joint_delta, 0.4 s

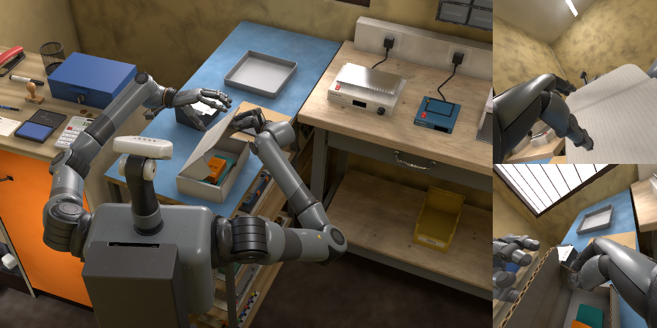R joints 23 49 -15 116 60 -49 83, 638 -141 1015, 17 90 -40, 96 -24 -14, 0, tips 18 36 124, 24 50 124, 6 51 124, -13 52 120. L joints 67 32 -38 68 142 -66 -60, 595 -90 1073, -24 -75 -62, 0 63 -77, 96, tips 17 13 122, 29 -104 124, 6 -107 125, -18 -107 121. Torso joints 582. Base. Camera -854 -300 2282, 72 6 -69, 6 -100 -2

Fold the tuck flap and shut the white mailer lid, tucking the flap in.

R499498500498501503500500t504520492i499489495m500497499r500498499 L498491502487499496494500t500500500i500498500m500500500r500500500 B500500500
